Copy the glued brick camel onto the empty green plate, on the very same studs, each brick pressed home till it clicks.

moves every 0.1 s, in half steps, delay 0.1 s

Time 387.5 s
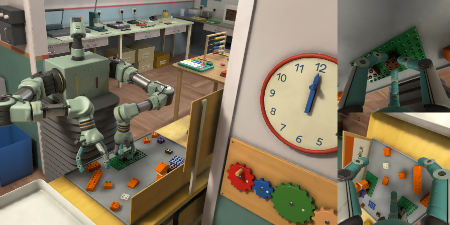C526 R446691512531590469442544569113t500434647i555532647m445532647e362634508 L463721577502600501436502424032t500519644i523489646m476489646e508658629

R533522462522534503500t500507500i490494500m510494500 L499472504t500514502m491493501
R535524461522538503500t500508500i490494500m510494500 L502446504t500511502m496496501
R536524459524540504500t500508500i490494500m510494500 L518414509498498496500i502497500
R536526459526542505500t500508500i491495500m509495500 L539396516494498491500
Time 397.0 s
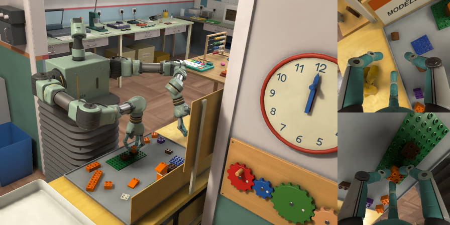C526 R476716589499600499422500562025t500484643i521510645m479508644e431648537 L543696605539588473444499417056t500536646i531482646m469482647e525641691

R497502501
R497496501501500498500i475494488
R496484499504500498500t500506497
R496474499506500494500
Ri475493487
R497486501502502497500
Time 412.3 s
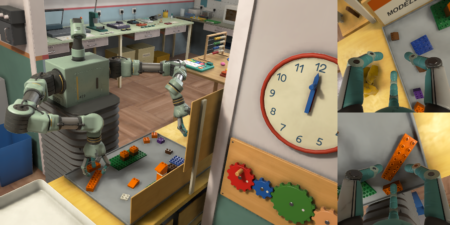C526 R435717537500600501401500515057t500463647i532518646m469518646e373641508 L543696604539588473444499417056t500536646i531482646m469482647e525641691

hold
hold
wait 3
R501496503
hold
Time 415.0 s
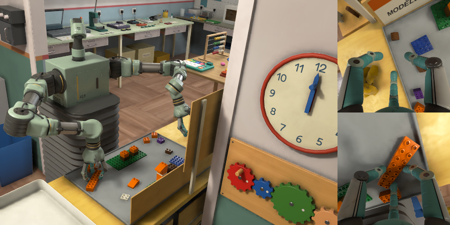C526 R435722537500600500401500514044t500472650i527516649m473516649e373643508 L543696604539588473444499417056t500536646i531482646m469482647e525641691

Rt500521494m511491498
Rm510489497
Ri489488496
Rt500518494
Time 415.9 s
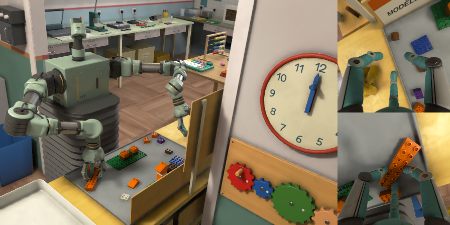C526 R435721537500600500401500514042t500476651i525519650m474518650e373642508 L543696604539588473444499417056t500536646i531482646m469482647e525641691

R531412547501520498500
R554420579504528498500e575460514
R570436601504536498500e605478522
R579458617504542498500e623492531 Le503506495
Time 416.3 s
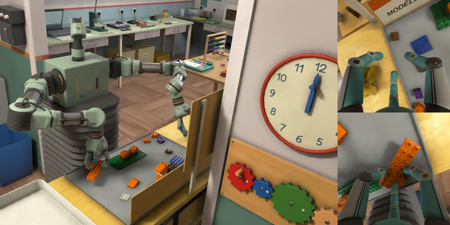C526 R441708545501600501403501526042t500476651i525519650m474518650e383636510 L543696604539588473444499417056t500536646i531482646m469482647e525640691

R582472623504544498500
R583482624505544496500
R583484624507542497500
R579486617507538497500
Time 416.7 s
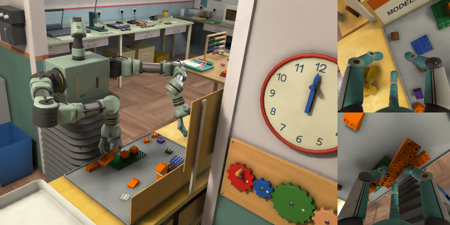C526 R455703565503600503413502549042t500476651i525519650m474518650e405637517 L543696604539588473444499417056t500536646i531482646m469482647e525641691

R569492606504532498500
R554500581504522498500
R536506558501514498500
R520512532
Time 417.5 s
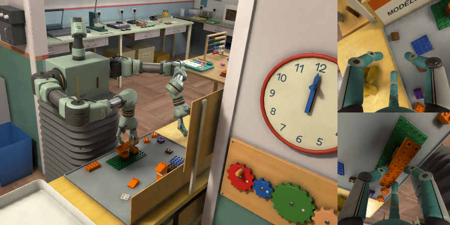C526 R469705585504600504424501565042t500476651i525519650m474518650e422641528 L543696604539588473444499417056t500536646i531482646m469482647e525641691

R497502501497500501500
hold
hold
R498498499500500500500
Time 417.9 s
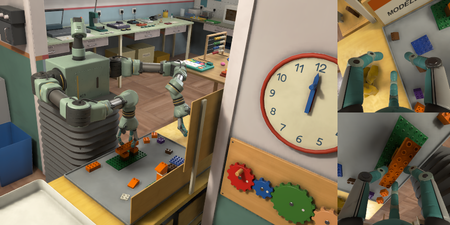C526 R469706585504600503424501565042t500476651i525519650m474518650e423641529 L543696604539588473444499417056t500536646i531482646m469482647e525641691

hold
hold
R496500499
R496502499
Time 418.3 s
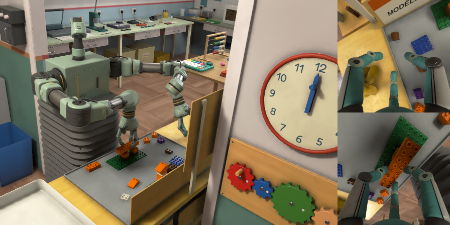C526 R469706585503600503424501565042t500476651i525519650m474518650e423641529 L543696604539588473444499417056t500536646i531482646m469482647e525641691

R496506499499500502500
R497510501
R499512502498500503500
R499512502498500503500
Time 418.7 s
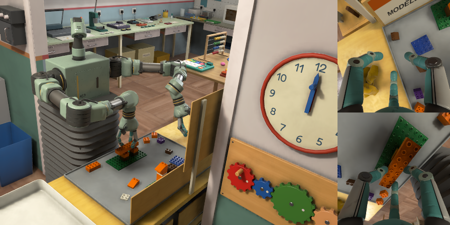C526 R469708585503600502424500565042t500476651i525519650m474518650e423642529 L543696604539588473444499417056t500536646i531482646m469482647e525641691

R497510501
R497512501496500502500
R497512501
R497514501
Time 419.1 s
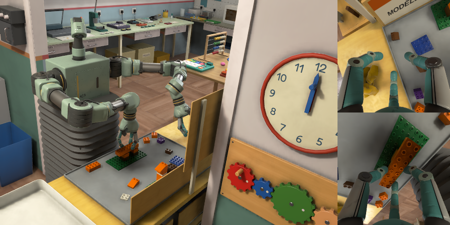C526 R469710585501600501424500565042t500476651i525519650m474518650e424643530 L543696604539588473444499417056t500536646i531482646m469482647e525641691

R497516501
R497520501
hold
hold
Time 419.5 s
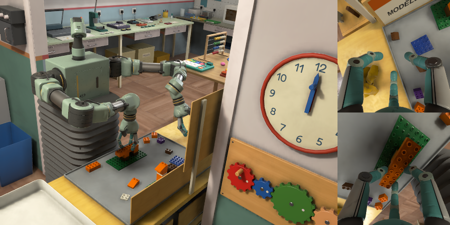C526 R469711585501600500424501565041t500477651i525519650m475519650e425644531 L543696605539588473444499417056t500536646i531482646m469482647e525641691

hold
Lt500503501i503499501m498498501
Lt500514504i512493504m489493503
Lt500530504i526485504m475485503
Lt500536500i532482500m466481499
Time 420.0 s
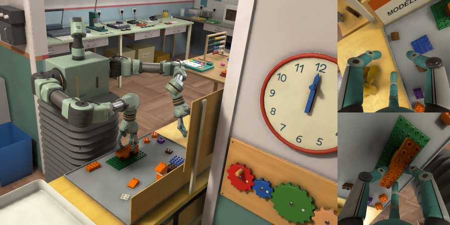C526 R469711585501600500424501565041t500477651i525519650m475519650e425644531 L543696605539588473444499417084t500551651i543475650m458475650e525641691

Lt500530496i528484496m471484496
Lt500517496m483490496
Lt500508498m493496498
hold
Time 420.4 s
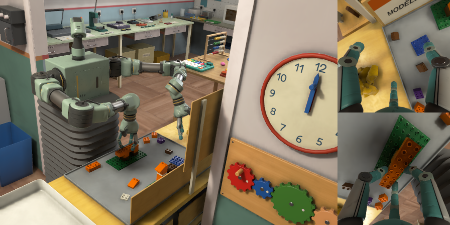C526 R469711585501600500424501565041t500477651i525519650m475519650e425644531 L543696605539588473444499417142t500581647i570460647m429459647e525641691

hold
R497508501t500513496i491491498m508492498 L492500490501500503500t500494500i496502500m504502500
R497504501t500505499i497497500m503497500 L487504480500502507500t500487500i489506500m511506500
R497498501t500499500i501500500m499500500 L480508468499502512500i490506500m510506500
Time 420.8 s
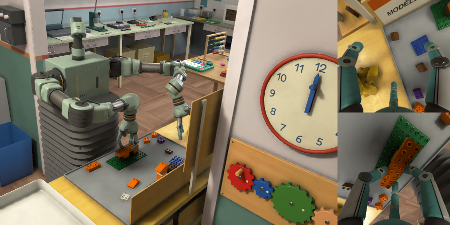C526 R469711585501600500424501565042t500476651i525519650m475519650e425644531 L542696603538588473444499417136t500575647i565462647m434462647e525641689

R496492499t500498500i502501500m498501500 L479512460502502516500t500491500i490506500m509505500
R496474499t500497499i503501499m497501499 L471516452503502521500t500494500i490506500m509505500
R495454497t500496499i504501499m496501499 L467520445502504526500t500495500i490506500m510506500
R493426478498496496500t500489497i507501498m493501498 L464526438502504533500t500495500i490506500m509506500
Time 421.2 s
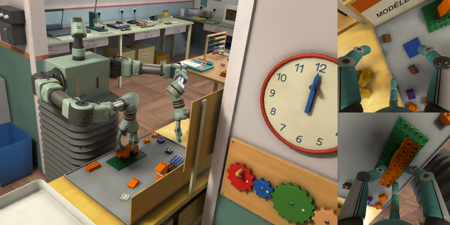C526 R469708585501600500424500565048t500473650i528521650m472521650e424641530 L538700596527592473443493418109t500565647i552470647m446469647e526643682

R488414453493492493500t500487497i509502498m491502498 L464532435502506537500t500494500i490506500m510506500
R481422413488486490500t500492498i505499498m496500498 L465538436503506543500t500492500i496502500m509505500
R475442383484482487500t500498499i500498499m500498499 L466542439501506542500t500492500i496502500m504502500
R470468360480478487500t500501499i498497499m502497499 L470548447502504537500t500491500i497502500m503501500
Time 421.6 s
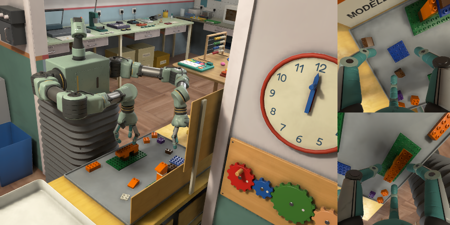C526 R467696573506600495420508560063t500462647i534521647m466521647e416631525 L532706585504597474443481420090t500556647i545474647m456475647e525648671

R470484353477476485500 L475550457501504532500t500503500i498501500
R468494352474474485500 L482548469501504524500t500495499i488507498m513507498
R470496353474474485500 L489542481501502520500t500499500i499500500m501501500
R470496353474474485500 L492536487500502514500t500496499i502499500m498499500
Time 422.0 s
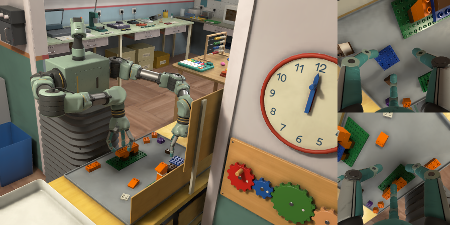C526 R463694551515598485414520548059t500463647i533519647m467519647e402627518 L529714579489596475445473421077t500553647i538478646m463478646e524653665

R470496353473474487500 L494530494501502510500t500497500
R468496352473476487500 L497518498
R470498353473478487500 L497508501
R472500361476482489500
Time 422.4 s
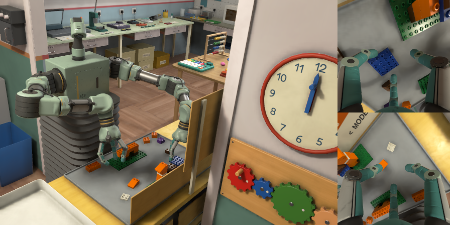C526 R458693522527592472411535528059t500463647i533519647m467519647e379627510 L528719578483596476446470421081t500549647i542476646m458476647e522657661

R476506376481486492500
R481512406486490496500
R486514433489494498500
R492510466
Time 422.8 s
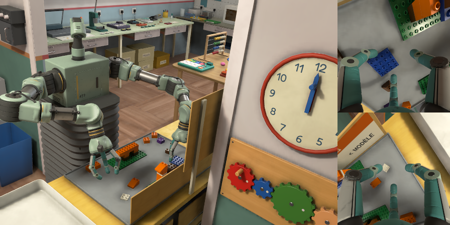C526 R455695505532589466410540519059t500463647i533519647m467519647e370630509 L528719578483596476446470421081t500549647i542476646m458476647e522657661

hold
R498500499
hold
hold
hold
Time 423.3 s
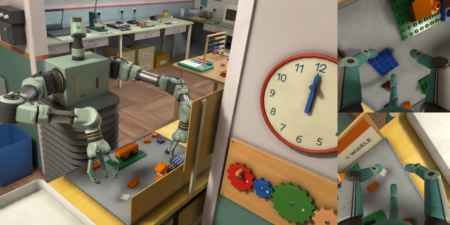C526 R454696502532588465410540518059t500463647i533519647m467519647e367631508 L528719578483596476446471421081t500549647i542476646m458476647e522657661

hold
L501496503
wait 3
L498506506500498500500
L498514506
L498520506
L498518503
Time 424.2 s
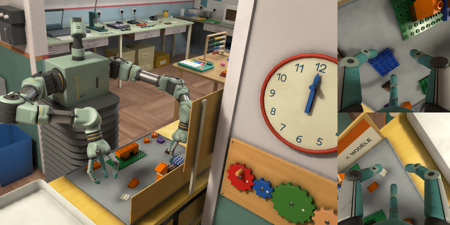C526 R454696502532588465410540518059t500463647i533519647m467519647e367631508 L528720578483596476446471421081t500549647i542476646m458476647e523657662

L499514502
hold
L498504503
hold
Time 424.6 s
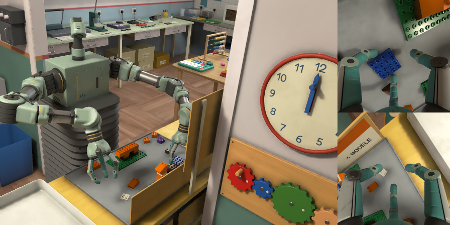C526 R454696502532588465410540518059t500463647i533519647m467519647e367631508 L528723578484596476446471421081t500549647i542476646m458476646e522659662

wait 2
L499502502t500496500i496502500m504502500
L499506502t500489493i489506492m510506491
L499508502t500488491
L499508502t500494498i496502501m503502501
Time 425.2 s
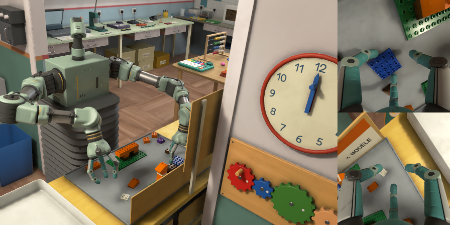C526 R454696502532588465410540518059t500463647i533519647m467519647e367631508 L528724579484596476446471421066t500541643i536480643m465480642e522660662

L499506502t500495500i492503501m508503501
L498508503i491504500m509504500
L496512502t500495498i490504497m511505497
L496512499t500496498i489504497m512504497
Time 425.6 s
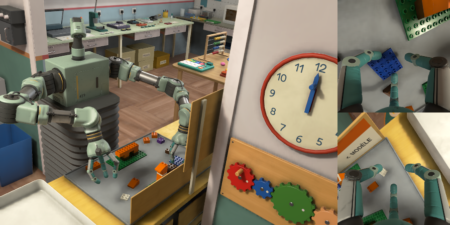C526 R454696502533588465410540518059t500463647i533519647m467519647e368631508 L529724579484596476447471421059t500534641i535483643m465483642e522660662

Li488504497m513504497
Lt500497499i487504497m514504497
L494510498i486504496m515504496
Lt500497499i485505496m516505496
Li484505495m517505495
Lt500498499i483505495m518506495
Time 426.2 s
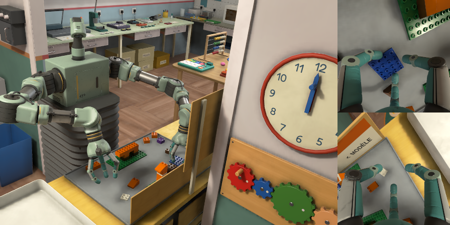C526 R455696502532588465410540518059t500463647i533519647m467519647e368631508 L529724579484596476447471420054t500528638i535485642m464485641e522660661

Lt500498499i482505495
L494508498t500499500
L494500498
L492476497
L484446499
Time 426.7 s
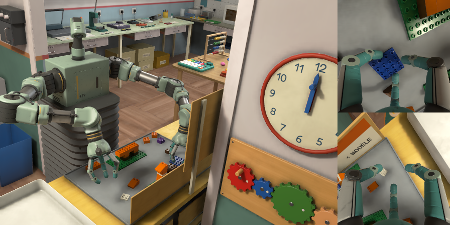C526 R455696502532588465410540518059t500463647i533519647m467519647e368631508 L529724579484596476447471421053t500526638i535486641m464486641e522660661

L465412503497502501500
L435396508496504502500m518503495
L398406509496506502500
L371426511496508502500
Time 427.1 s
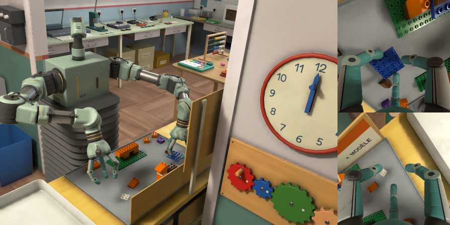C526 R454696502532588465410540518059t500463647i533519647m467519647e367631508 L522711579483595475446470422052t500526638i535487642m465487641e524652665

L354450511496508502500
L346464511496510502500
L342472511496510502500
L344478512496510502500
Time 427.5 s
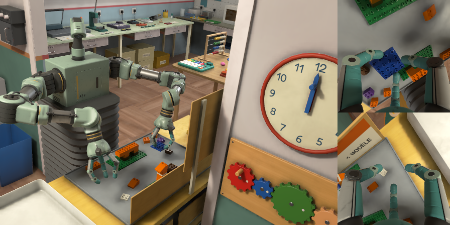C526 R454696502532588465410540518059t500463647i533519647m467519647e367631508 L498703580481595473442468425052t500526638i535487642m465487641e524651664

L351482512496508502500
L368488511
L396496508498504503500
L429502506499502502500
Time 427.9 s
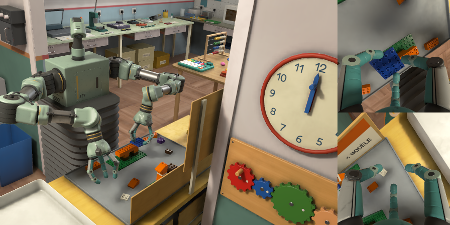C526 R454696502532588465410540518059t500463647i533519647m467519647e367631508 L476700582480594473439466428052t500526638i535487642m465487641e523652659

L463510505500502500500e492520480
L484512502503500499500
L496514502503500499500
L499510502503500499500
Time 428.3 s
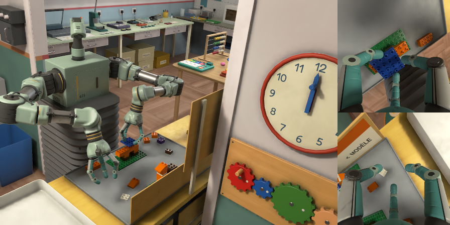C526 R454696502532588465410540518059t500463647i533519647m467519647e368631508 L467702582479594473439466429052t500526638i535487642m465487641e521655654

hold
L499502502
hold
hold
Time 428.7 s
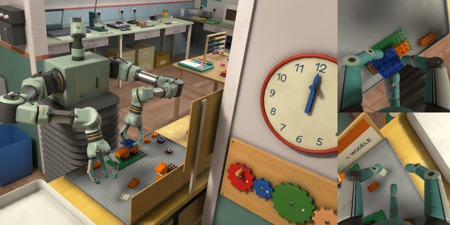C526 R454696502532588465410540518059t500463647i533519647m467519647e367631508 L467704582479594474439467428052t500526638i535487642m465487641e521655653

L501498503
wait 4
L501498503
hold
hold
L501498506501502498500
L503498507
L503500507502502497500
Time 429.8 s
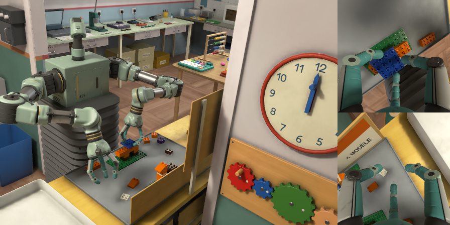C526 R454696502532588465410540518059t500463647i533519647m467519647e367631508 L467704582479594474438467428052t500526638i535487642m465487641e521655653

L501502506
L499506504
L499510502501500498500
L499512502504500498500
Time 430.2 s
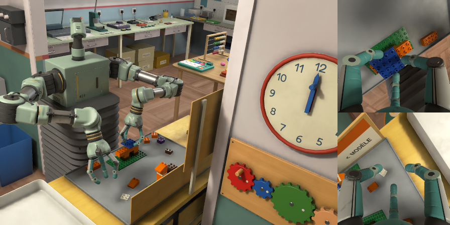C526 R454696502532588465410540518059t500463647i533519647m467519647e367631508 L468704582481595475437469429052t500526638i535487642m465487641e521655653

L499512502
L499510502504500498500
L499510502
L499512502
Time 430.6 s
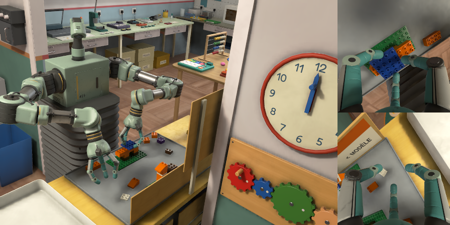C526 R454696502532588465410540518059t500463647i533519647m467519647e367631508 L468707582482596477437471428052t500526638i535487642m465487641e520655652

L498512503501500498500
L499514502
L499518502
hold
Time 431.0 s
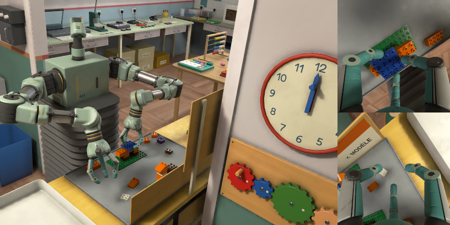C526 R454696502533588465410540518059t500463647i533519647m467519647e368631508 L468708582483596478437472428052t500526638i535488641m465488641e520655651

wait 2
L499506502t500499499i483503496m517503496
L497502501t500503501i488500499m512500499
L497500501t500513506i499494504m501494504
L497498501t500521509i507489506m493489506
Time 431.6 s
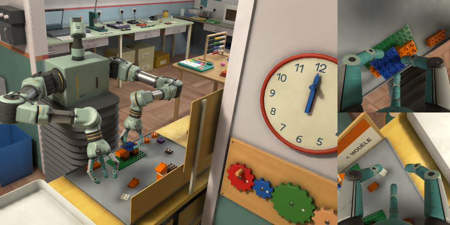C526 R454696502532588465410540518059t500463647i533519647m467519647e368631508 L468709583483596478437472428051t500527638i535489641m464489640e520656651

Lt500518507i509488505m492488506
L499502504t500510503i510489504m491487505
Li505493501m497492501
Li500498500m500498500
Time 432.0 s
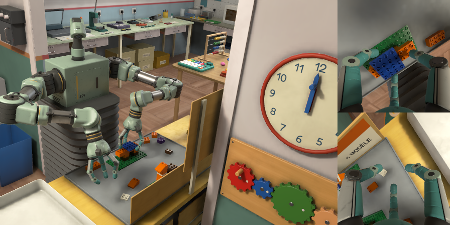C526 R454696502532588465410540518059t500463647i533519647m467519647e367631508 L468709582483596479437472428083t500548647i544476647m456476647e520656651

hold
Li498501499m501501499
Lt500502500i501500500m499500500
Lt500510502i508496502m492496502
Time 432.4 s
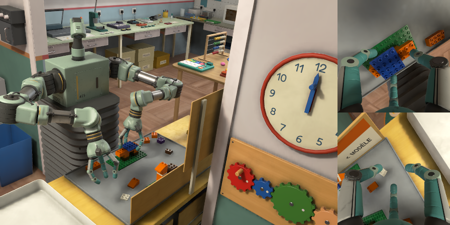C526 R454696502533588465410540518059t500463647i533519647m467519647e367631508 L468708582483596478437472428082t500549647i543475647m457475647e520656651

Lt500520502i518490502m482490502
Lt500525501i524486500m476486500
Lt500520499i520488498m480488498
Lt500513498
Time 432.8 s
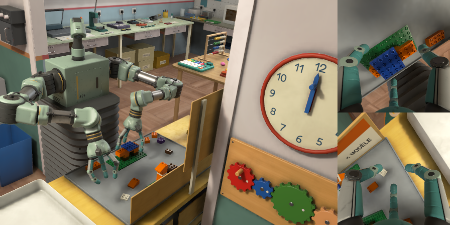C526 R454696502532588465410540518059t500463647i533519647m467519647e367631508 L468708582483596478437472428130t500572649i564463649m436463649e520656651

Lt500508497
Lt500505498
Lt500501499
L501494503500502500500t500492500i496502499m504503499
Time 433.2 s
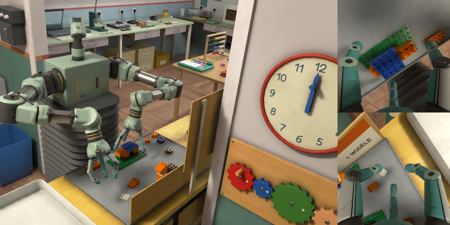C526 R454696502532588465410540518059t500463647i533519647m467519647e367631508 L468708582483596478437472428142t500583646i571459647m429459647e520656651

L502486501t500493501i496502500
L503478502499504497500t500495500i497502499
L505474503t500497500i496502500m504502500
L507474504499506494500i496502500m505503500
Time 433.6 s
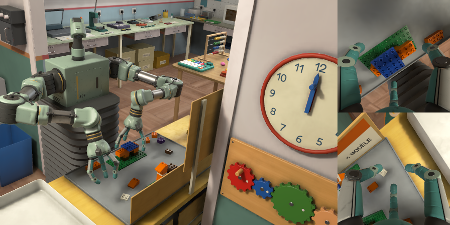C526 R454696502532588465410540518059t500463647i533519647m467519647e367631508 L468706582483596478436473429136t500575647i566462647m434462646e520654651

L512474503499506494500t500498500i496503500m505503500
L524478504500508493500t500497500i496502500m504502500
L536484504500508493500i496502500m504502500
L546490506499510490500t500497500i496502500m505502500
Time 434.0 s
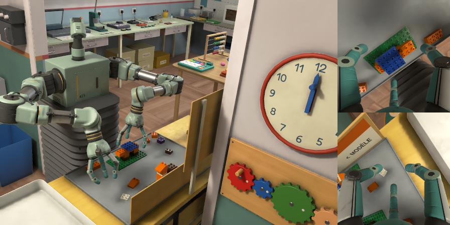C526 R454696502532588465410540518059t500463647i533519647m467519647e367631508 L472703582486597479431475432124t500571647i560465647m440466647e521649652

L549492506499512490500t500497500i496502500m505503500
L552494505499514487500t500497500i496502500m505503500
L554494505499514487500t500497500i496503500m505503500
L556498506500516486500t500497500i496503500m505503500
